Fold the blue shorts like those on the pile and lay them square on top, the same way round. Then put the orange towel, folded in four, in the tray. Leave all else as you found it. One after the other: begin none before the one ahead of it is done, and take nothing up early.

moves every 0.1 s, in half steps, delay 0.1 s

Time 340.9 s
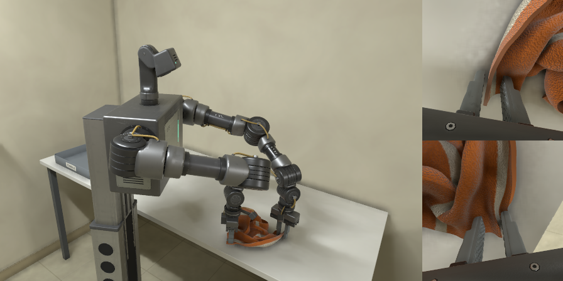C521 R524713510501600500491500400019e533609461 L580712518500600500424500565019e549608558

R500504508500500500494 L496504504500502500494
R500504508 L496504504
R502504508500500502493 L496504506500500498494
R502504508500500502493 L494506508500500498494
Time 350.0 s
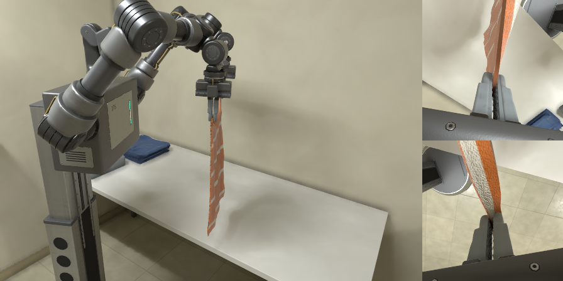C521 R496577493500600500599500487004e453503447 L505572557500600500401500513004e465501604

B447498501
B457498500
B468498498
B481498497
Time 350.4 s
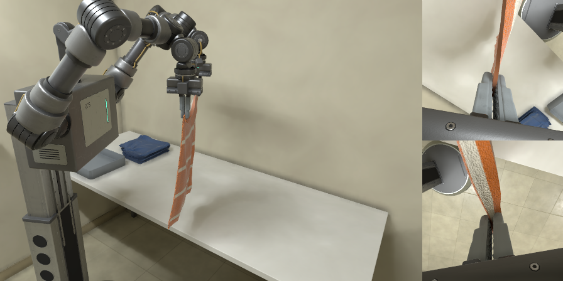C521 R474576497501600500599499488004e429503451 L481572561500600500401501512004e438501608

B492498497
B499498503
B501498514
B501498527
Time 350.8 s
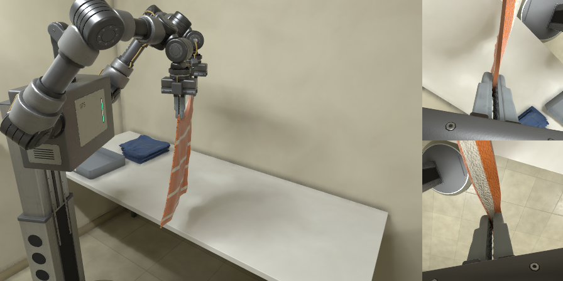C521 R474577498500600500599500489004e428503452 L481572562500600500401500511004e436501609

R496498506 B500498538
L492498508 B500498547
L494498508 B500498555
B500498562
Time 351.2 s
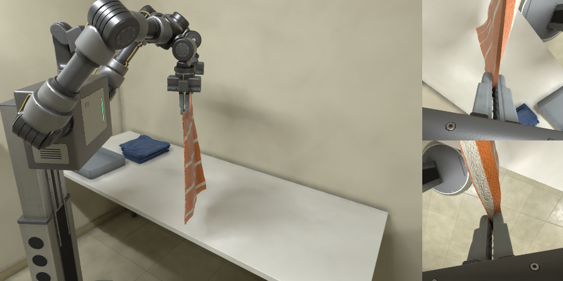C521 R475576514500600500600500502004e437503462 L474572578500600500400500498004e424501619

R502500500 B500498569
B500498574
B500498578
B501498581
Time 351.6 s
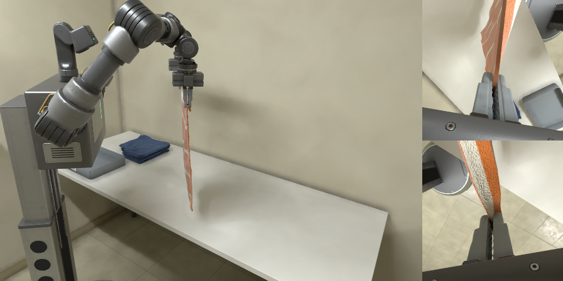C521 R476577539500600500597500523004e448503480 L461572602500600500403500477004e403501631

R496498502 L494498502 B501498583
B501498584
B501498583
R500500498 B501498580
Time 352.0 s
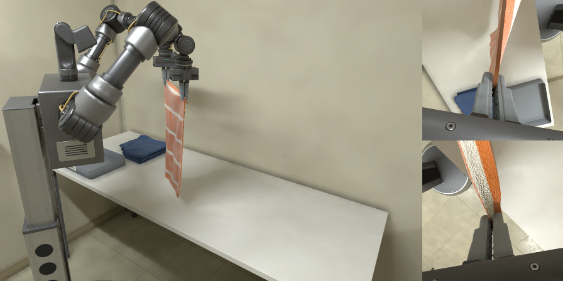C521 R470577564500600500590500543004e455503498 L442572622500600500410500457004e383501638

B501498576
B501498569
B501498564
B502498558
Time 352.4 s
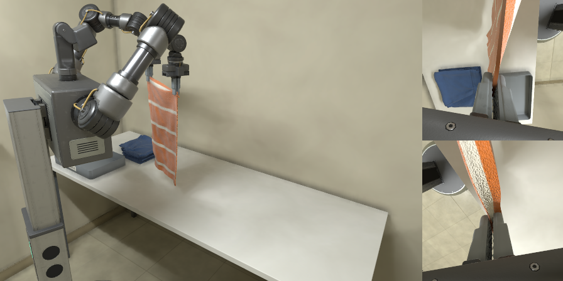C521 R458577588500600500579500561004e459503520 L419572638500600500421500439004e357501641

B502497549
L504500498 B502497541
R504500498 B502497530
R502500496 B502497520
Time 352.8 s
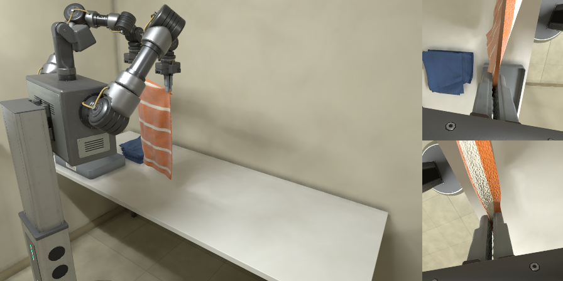C521 R449577602500600500569500572004e458503537 L402572646500600500431500428004e338501639

hold
R502500496 L504498496
hold
hold
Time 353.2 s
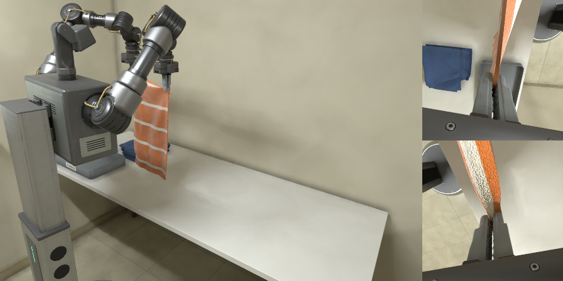C521 R448577603500600500568500573004e458503539 L400572647500600500432500427004e336501639

L500500500
hold
hold
hold
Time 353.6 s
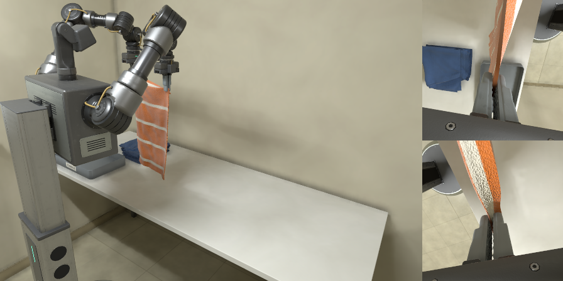C521 R448577603500600500568500573004e458503539 L401572647500600500432500427004e337501639

hold
B500500500
hold
hold
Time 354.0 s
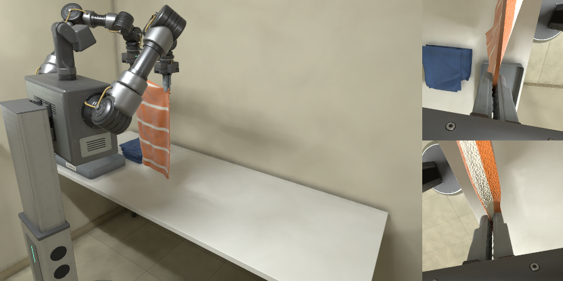C521 R448577603500600500568500573004e458503539 L401572647500600500432500427004e336501639

hold
hold
hold
hold
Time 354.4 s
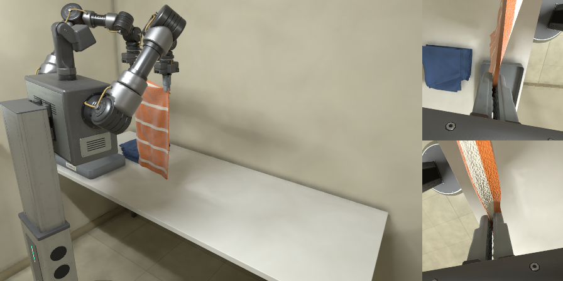C521 R448577603500600500568500573004e458503539 L401572647500600500432500427004e337501639

hold
hold
hold
hold
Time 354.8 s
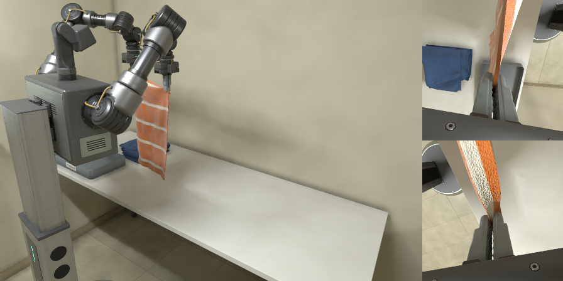C521 R448577603500600500568500573004e458503539 L401572647500600500432500427004e337501639

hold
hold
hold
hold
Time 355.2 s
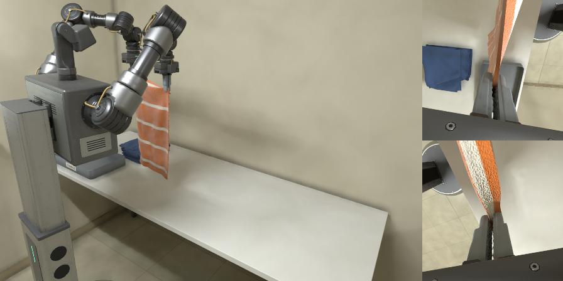C521 R448577603500600500568500573004e458503539 L401572647500600500432500427004e337501639

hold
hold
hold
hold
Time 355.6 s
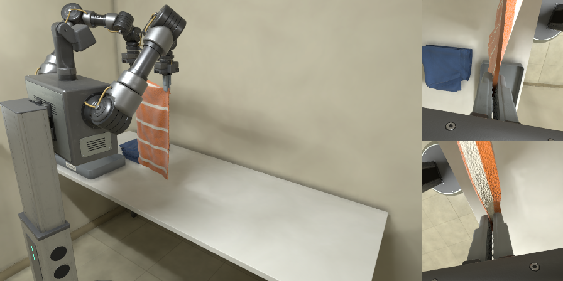C521 R448577603500600500568500573004e458503539 L401572647500600500432500427004e337501639

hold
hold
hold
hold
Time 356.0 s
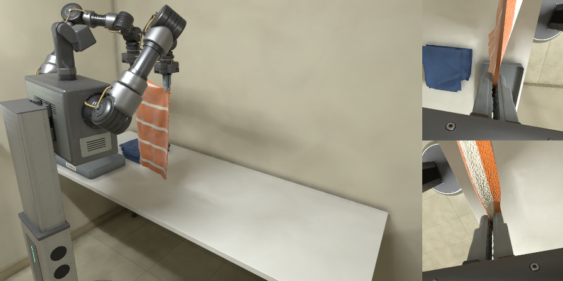C521 R448577603500600500568500573004e458503539 L401572647500600500432500427004e337501639

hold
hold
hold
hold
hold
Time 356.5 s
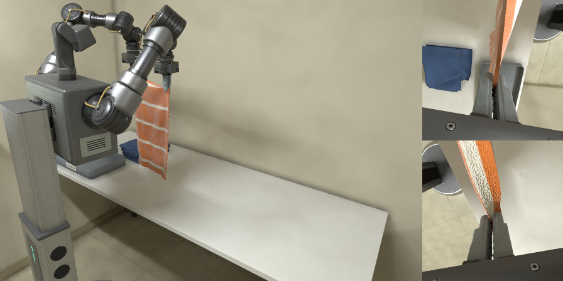C521 R448577603500600500568500573004e458503539 L401572647500600500432500427004e337501639

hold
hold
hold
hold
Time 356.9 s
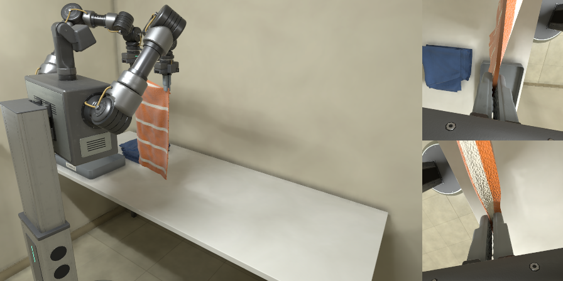C521 R448577603500600500568500573004e458503539 L401572647500600500432500427004e337501639

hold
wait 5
R506502504 L504502502
R512506508502498498500 L510506506502498498500
R521512515 L518512511
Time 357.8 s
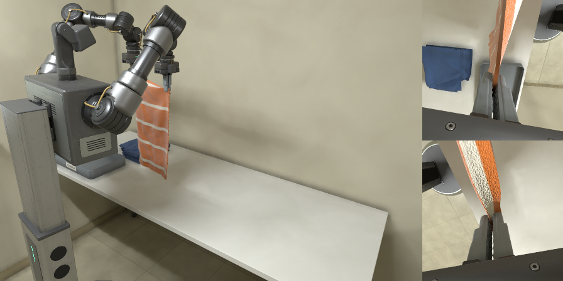C521 R449577604500600501568499573004e459504539 L402572647501600500432501427004e337501639

R527514519504496498500 L523514515504498498500
R531516523504496496500 L529516519504496498500
R535518525504496496500 L531518519504496496500
R537520528504496496500 L529520519504496496500
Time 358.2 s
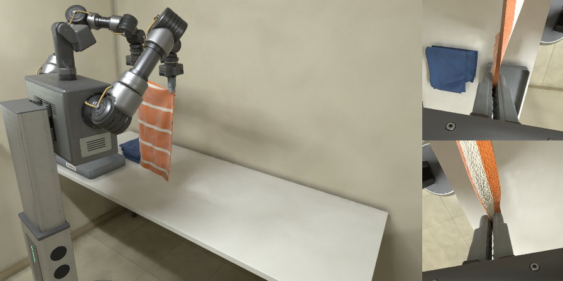C521 R454580608502600503566497575004e460505541 L406575650502600502434503425004e341503640

R537520528506496496500 L529520519506496496500
R535518527506496496500 L529520519504496496500
R535518525504496496500 L531518519504496496500
R537518526504496496500 L531518519504496496500
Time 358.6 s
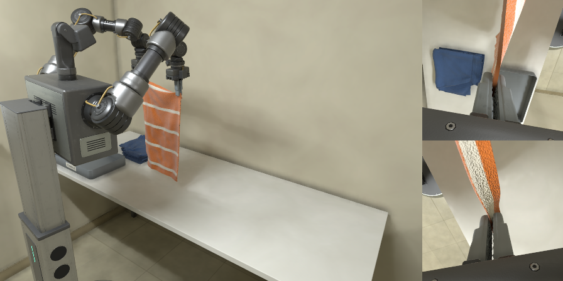C521 R462584613504600506564493576004e461509544 L413580654504600505436507424004e346505642

R535520527506494494500 L531518521506496496500
R535520527 L531520519506496496500
R535518527504496496500 L531518519506496496500
R537518526506496496500 L529518519504496496500
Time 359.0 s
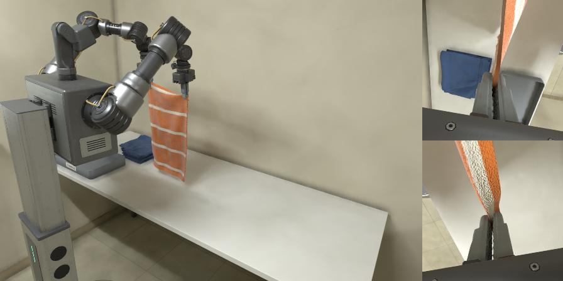C521 R470589619507599509562489578004e462513549 L420584659507599510438512422004e353509643

R535518525506496494500 L529518521504496496500
R535518525504496496500 L529520519504496496500e522512501
R535518527504494496500 L531520519506496496500e524512499
R537518528506496496500 L531518519506496494500e524514499
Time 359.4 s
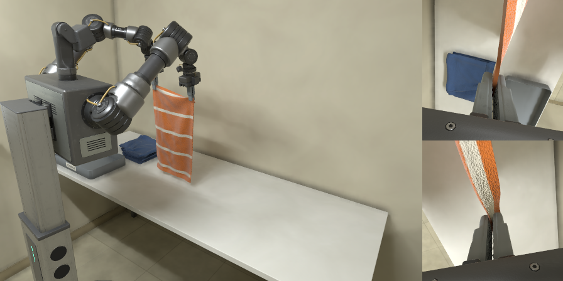C521 R478592625509599513559485579004e464517552 L426588663509599513441516421004e358512643

R535520525506496496500 L529518519504496496500e524516501
R533518525504496496500 L529518517504496496500
R529514523504496496500 L525514515504498496500
R523512517504498496500e508520512 L517512513
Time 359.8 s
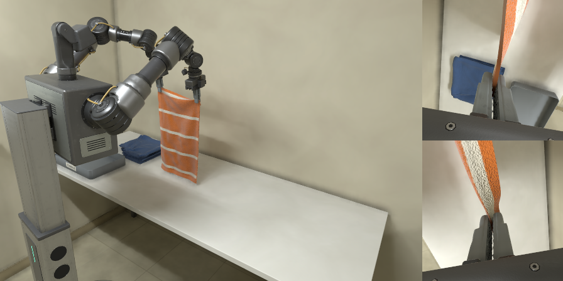C521 R485596630511598516556481580004e465522556 L433592667511598516443519420004e363515643

R515508513e510520508 L512508510502498498500
R508504506502498498500 L508504504
hold
hold
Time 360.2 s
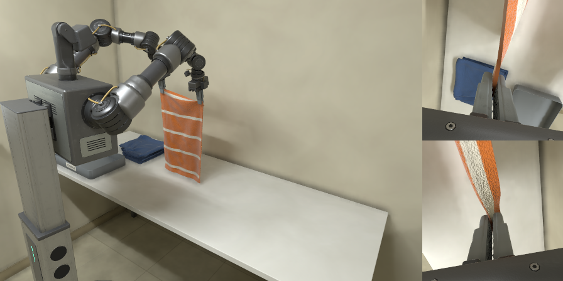C521 R487598632512598517555479581004e466524557 L435593668512598517444520420004e365517643

hold
hold
hold
R496504494 L496504494
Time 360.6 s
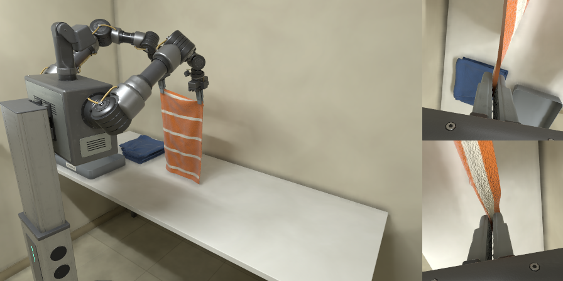C521 R487598632512598517555479581004e466524557 L434593668512598517444521420004e365517643

R492510488500500500500 L492512488
R487518479498500502500 L487518479498500502500
R483524475 L483522475
R479526469498500502500 L479526469498500502500
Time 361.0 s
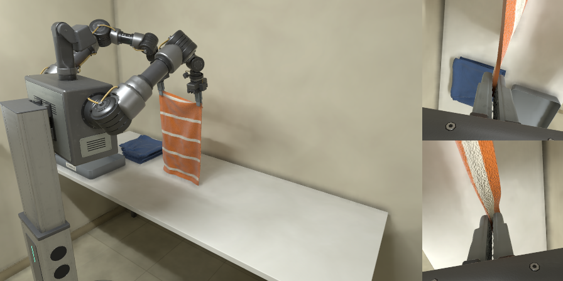C521 R485600629511598516556480581004e468524555 L433596665511598516444520419004e363517644

R475526465496500502500 L475526465496500502500
R474526461496500502500 L474524461496500502500
R474524461496500502500 L473524463496500502500
R476524461 L474526461
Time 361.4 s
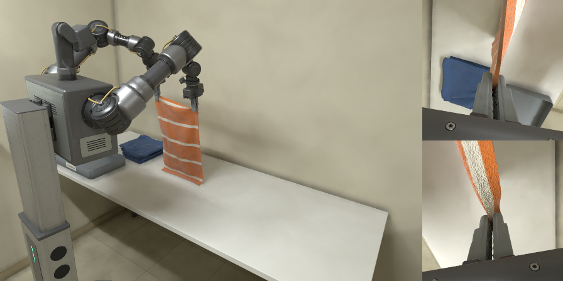C521 R480606622510598514556482581004e472524551 L428601658510598514444517419004e360518647

R475526463498500504500 L473528463496500502500e490502508
R475530463496500504500 L475528463496500504500
R477530463 L477528465
R477530465496498502500 L477530465496500502500
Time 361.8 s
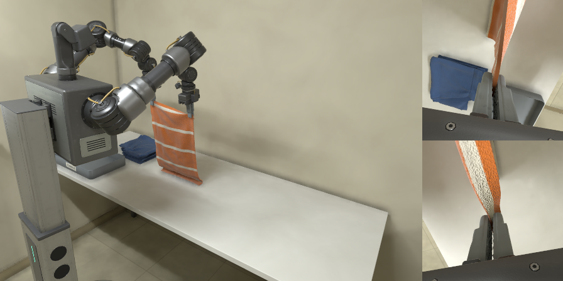C521 R474613613508599512557486581004e478525546 L422608650508599512443514419004e357519650

R477530465496498504500 L475532465496500502500
R475532465 L475532465496500502500
R475534465496500502500 L477532465496500504500
R477534465496500502500 L477534465496500504500
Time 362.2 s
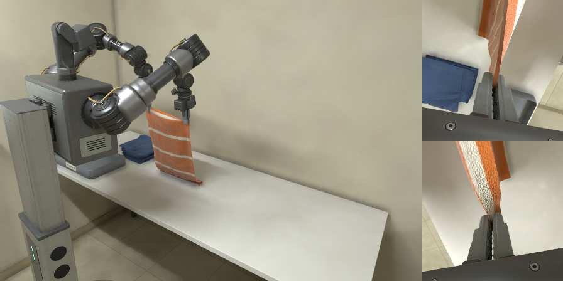C521 R469619606507599510556488582004e481527544 L417615643506599509443511418004e357522652

R477534467496500504500 L477534465496500504500
R479534467496500504500 L477534467496500502500
R479534467 L479534469496500502500
R477534467496500502500 L477534469e508512504
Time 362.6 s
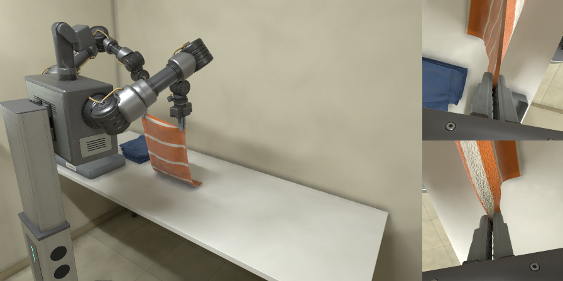C521 R465626600505600507557491582004e484531543 L412622636505600507443508418004e358526655

R477534469 L477534469498500502500
R479536467496498502500 L477534467496500502500
R479536467496500502500 L479536467496500502500
R479536469496500504500 L481536469496500502500
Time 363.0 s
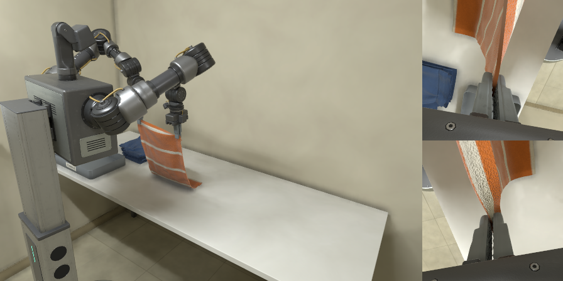C521 R461633594504600505556493582004e486533543 L408628630504600505443506418004e360528655

R479536469 L479536469
R481536469496500502500 L479536469498500502500
R479536469496500502500 L479536469498500502500
R481534471 L481534471496500502500
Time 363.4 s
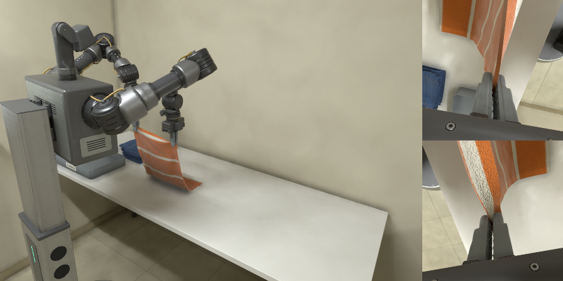C521 R457640588502600503557496582004e488538544 L404636624502600504443504418004e363533656

R483530475498500502500e504516506 L483532475496500502500
R487524481e502512506 L487524481
R490518488e500508506 L490518488
L494508494
